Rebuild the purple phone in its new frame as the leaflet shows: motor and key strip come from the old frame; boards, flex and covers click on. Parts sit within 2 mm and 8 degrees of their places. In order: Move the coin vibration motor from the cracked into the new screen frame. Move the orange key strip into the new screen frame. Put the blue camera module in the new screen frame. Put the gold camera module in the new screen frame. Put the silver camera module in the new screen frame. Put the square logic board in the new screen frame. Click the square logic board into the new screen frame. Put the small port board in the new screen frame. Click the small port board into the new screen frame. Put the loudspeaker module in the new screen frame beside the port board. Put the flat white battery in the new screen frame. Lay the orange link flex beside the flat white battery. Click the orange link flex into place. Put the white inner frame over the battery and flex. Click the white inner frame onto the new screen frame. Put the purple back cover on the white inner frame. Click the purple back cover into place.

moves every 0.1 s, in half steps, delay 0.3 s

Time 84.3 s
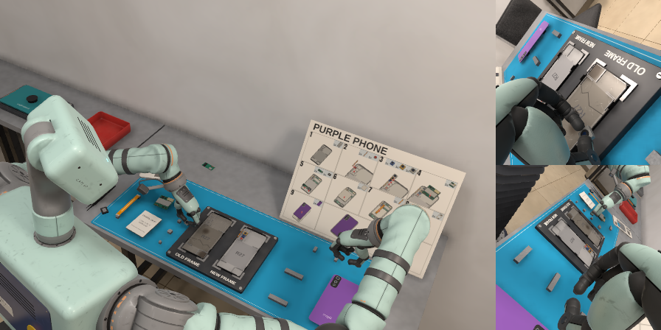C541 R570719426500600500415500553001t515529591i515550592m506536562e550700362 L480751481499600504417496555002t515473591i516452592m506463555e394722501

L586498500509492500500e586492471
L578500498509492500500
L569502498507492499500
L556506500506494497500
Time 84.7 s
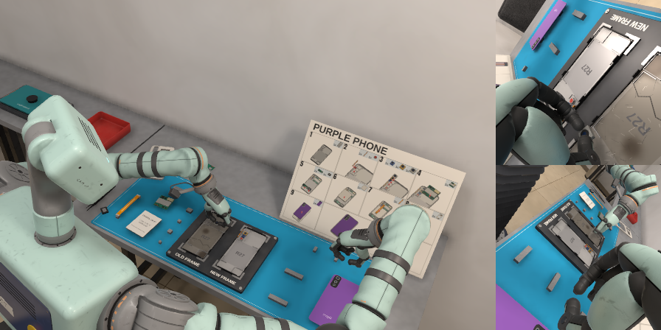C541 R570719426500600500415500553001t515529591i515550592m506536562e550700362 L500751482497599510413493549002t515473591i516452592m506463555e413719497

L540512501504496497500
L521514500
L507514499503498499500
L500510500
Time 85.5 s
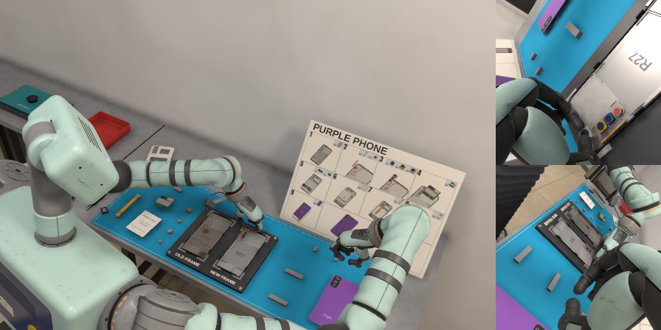C541 R570719426500600500415500553001t515529591i515550592m506536562e550700362 L517756482496599515411490544002t515473591i516452592m506463555e426718490

L497502501491500500500
L497502501
L496504498
L496502498
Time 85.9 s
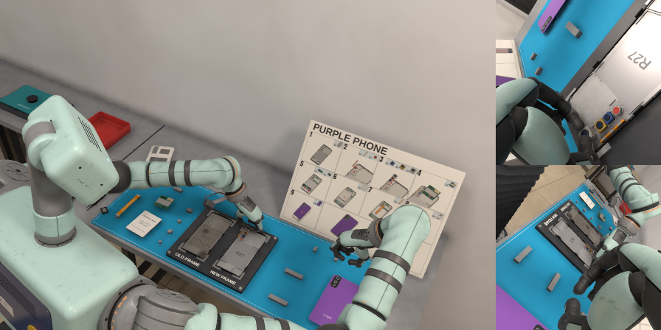C541 R570719426500600500415500553001t515529591i515550592m506536562e550700362 L517757482497599513411491544002t515473591i516452592m506463555e426718490

L498500499
hold
L497498496
hold
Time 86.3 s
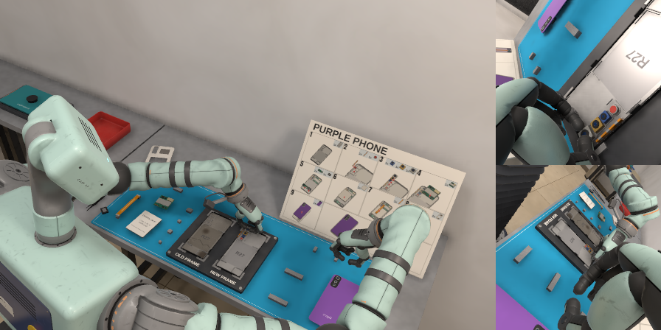C541 R570719426500600500415500553001t515529591i515550592m506536562e550700362 L517758482497599511411492544002t515473591i516452592m506463555e426719490

hold
hold
Lt500498499i500502499
Lt500501500i500501500
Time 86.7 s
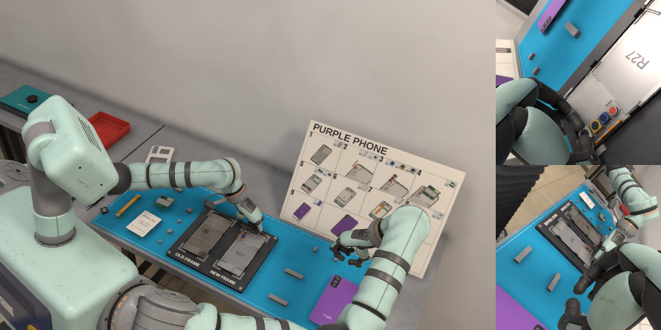C541 R570719426500600500415500553001t515529591i515550592m506536562e550700362 L517758482497599511411492544003t515473591i516453592m506463555e426719489

Li500499500
Lt500502500i500498500
Lt500503500i500496500
Lt500502500i499494500m500500504
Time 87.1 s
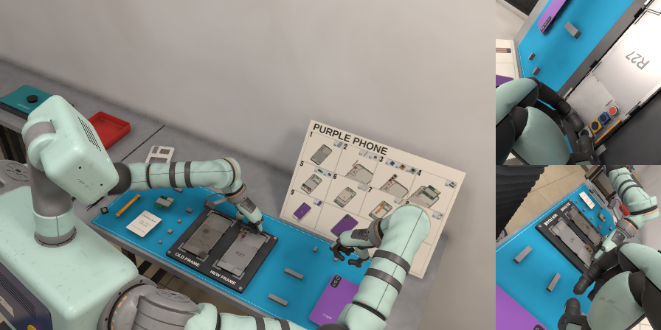C541 R570719426500600500415500553001t515529591i515550592m506536562e550700362 L517758482497599511411492544003t515474591i516453592m506463555e426719489

Lt500499500i499496500m500500505
Lt500499500m500500505
L496494498t500499500m500500504
L496492498
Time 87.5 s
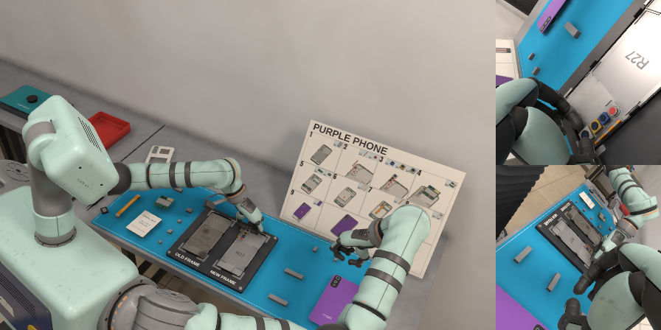C541 R570719426500600500415500553001t515529591i515550592m506536562e550700362 L517758482497599511411492544007t515476591i515448592m506464556e426719489

L498488499m499500502
L497482501
L497482501
Lm500500501
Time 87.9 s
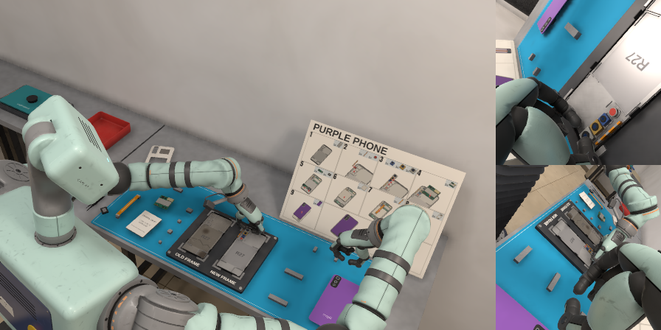C541 R570719426500600500415500553001t515529591i515550592m506536562e550700362 L517757481497599511411492544007t515475591i515447592m506464561e426718490

hold
hold
L486486504500494500500t499505500i499494499
L472474510498486499500t499511501i499489499
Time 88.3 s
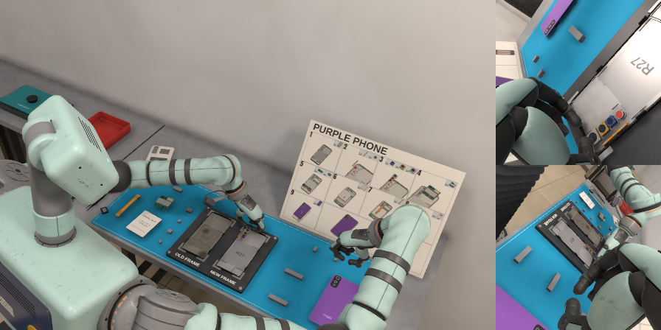C541 R570719426500600500415500553001t515529591i515550592m506536562e550700362 L517755482497599511411492544007t515475591i515447592m505464562e426718490

L451478519499470497500t498515502i498484500
L433486528497454496500t499513502i499487502
L422492531497446496500
L421496533497442496500i500497501
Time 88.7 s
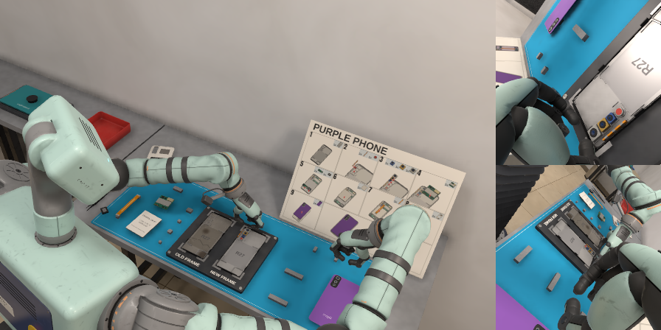C541 R570719426500600500415500553001t515529591i515550592m506536562e550700362 L513752483496599511407493537017t514482591i514439591m505464563e420718494

L422498531497442496500e429524510
L421500533497442496500
L421498533497442496500
L420498532499442497500
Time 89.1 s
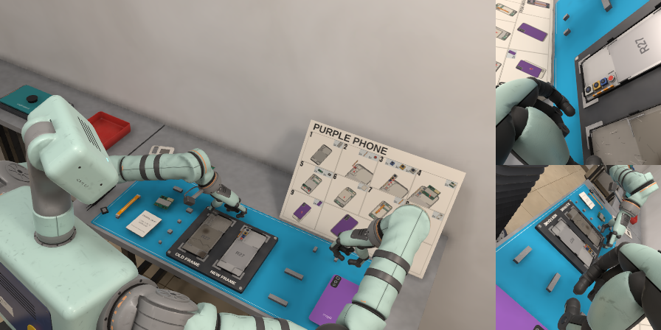C541 R570719426500600500415500553001t515529591i515550592m506536562e550700362 L497751490496600507400496496033t513492593i513429593m505464563e402723498

L420498532499442497500
L421498533496442498500
L421498533496442498500
L421500533499444497500
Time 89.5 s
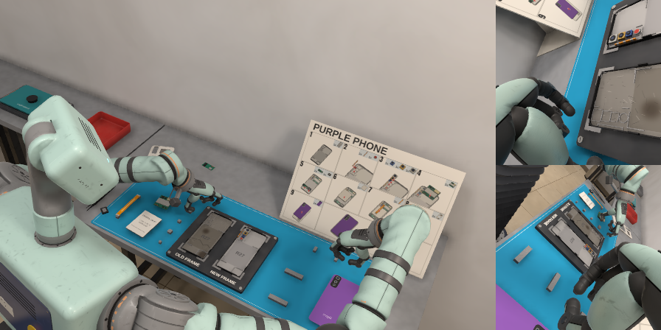C541 R570719426500600500415500553001t515529591i515550592m506536562e550700362 L480751497497600504411499454033t513492593i513429593m505464563e388726499

L424504532499446497500
L430510529496450498500
L450520521498464499500
L474526511500480500500
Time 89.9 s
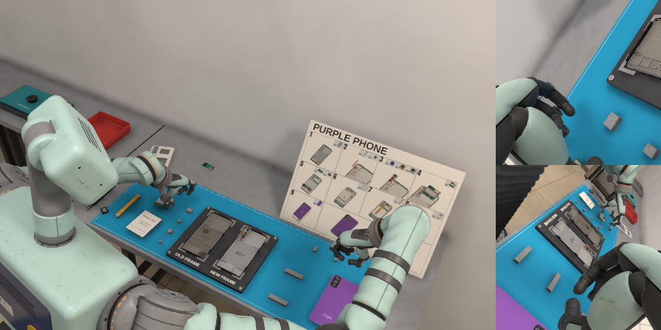C541 R570719426500600500415500553001t515529591i515550592m506536562e550700362 L463751504499600501438501421033t513492593i513429593m505464563e376728497

L489518503
hold
hold
hold
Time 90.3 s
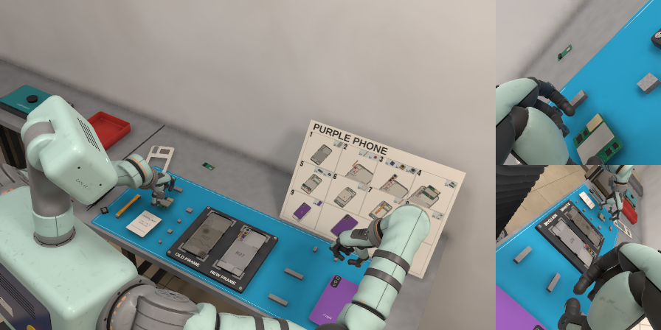C541 R569719426500600500416500553001t515529591i515550592m506536562e550700362 L454756508501600500458500409033t513492593i513429593m505464563e371731494

L498508499
L496516498
L496518498
L497514501
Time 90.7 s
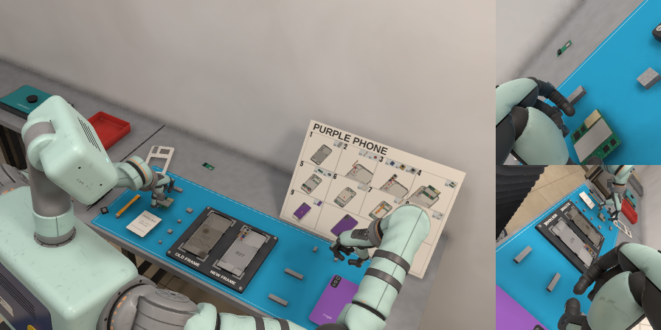C541 R570719426500600500415500553001t515529591i515550592m506536562e550700362 L454757508500600500458500409033t513492593i513429593m505464563e371731494

L498508499
hold
hold
hold
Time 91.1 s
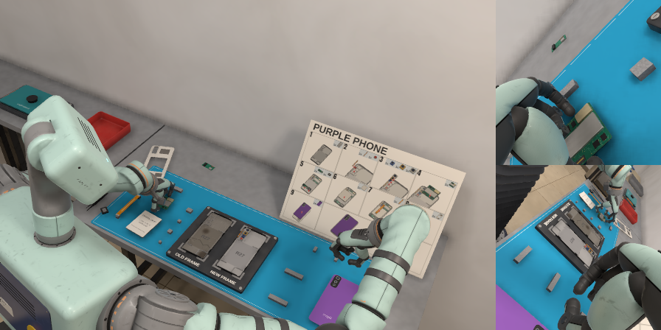C541 R570719426500600500415500553001t515529591i515550592m506536562e550700362 L454761508500600500458500409033t513492593i513429593m505464563e370732493

Lt500495498i500505498
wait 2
Li500501499
Lt500497499i500503499m500500499
Lt500494499i501505499m500500497
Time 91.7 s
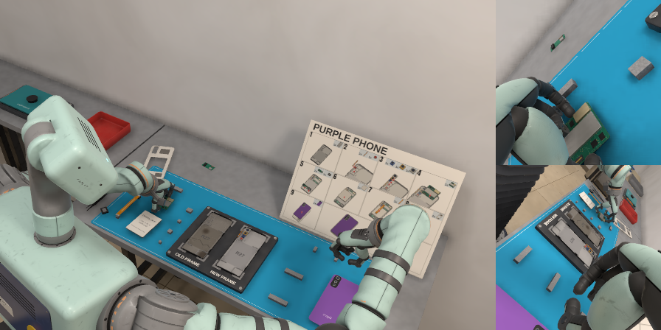C541 R570719426500600500415500553001t515529591i515550592m506536562e550700362 L454761508500600500458500409027t513488591i513433591m505464563e370732493

Lt500496499
Lm500500497
Lt500496500m500500497
hold
Lm500500497
L497492501
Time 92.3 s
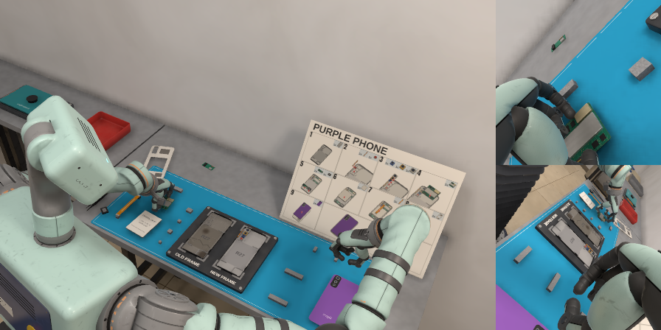C541 R570719426500600500415500553001t515529591i515550592m506536562e550700362 L454761508500600500458500409024t513486590i514435591m505464559e370732493

L497480501
L506466497
L520458488t501495499i500505499m500499498
L539462478502500501500
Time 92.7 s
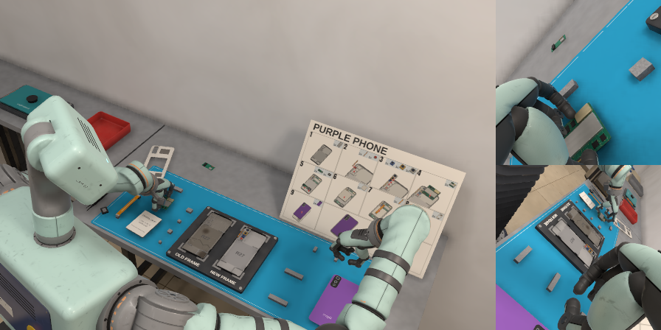C541 R570719426500600500415500553001t515529591i515550592m506536562e550700362 L454760508500600500458500409024t513486591i514435591m505464556e371731493

L561474467504502500500
L576486459504504500500
L586494453504504500500
L590496450505504498500m500500499
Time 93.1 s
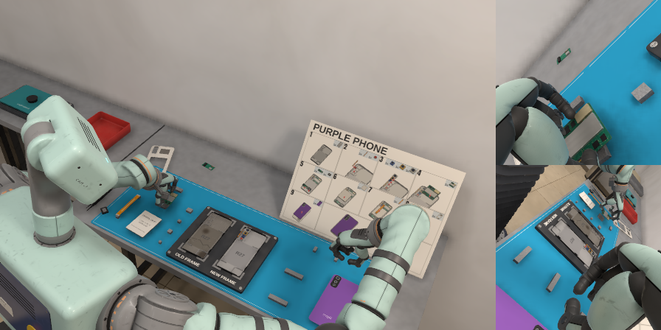C541 R569719426500600500415500553001t515529591i515550592m506536562e550700362 L461752505500600501458501409024t513486591i513435591m505463554e383732494

L590496450505504498500e593494479
L589496452504504497500e588486479
L589496452504504497500e587482476
L589498452505504498500e585478473
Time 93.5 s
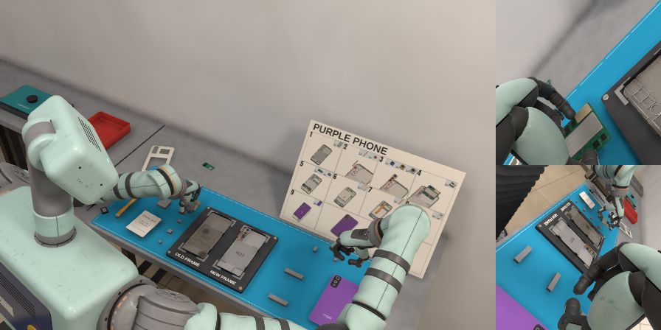C541 R570719426500600500415500553001t515529591i515550592m506536562e550700362 L480752495500600505455504411024t513486591i513435591m505463554e404734489

L589498452505504498500e584470470
L585496455504504497500e578466469
L579498458504504497500e571466469
L566502465e558468472
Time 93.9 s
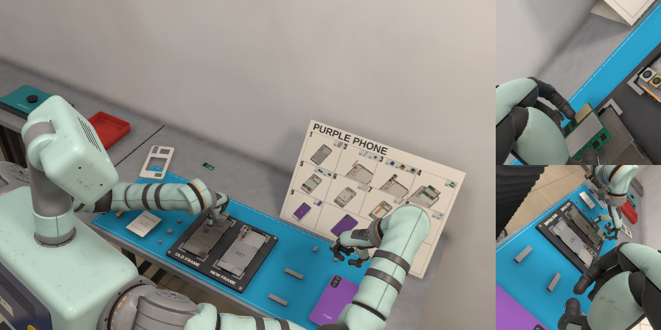C541 R570719426500600500415500553001t515529591i515550592m506536562e550700362 L501752485500600508453507412024t513486591i513435591m505463553e423729482

L551510473502502496500e544472476
L534514482
L516520491
L504516497
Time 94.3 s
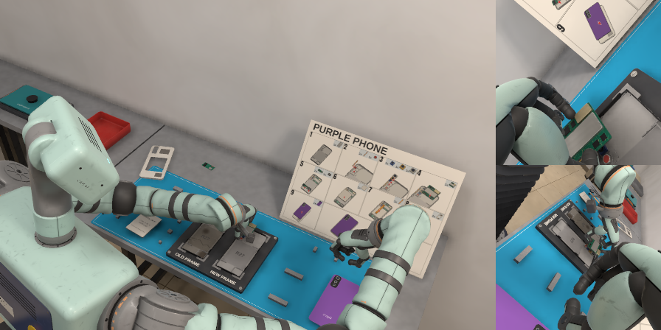C541 R570719426500600500415500553001t515529591i515550592m506536562e550700362 L517752476500599511451510413024t513486591i513435591m505463553e436723475

hold
hold
hold
hold
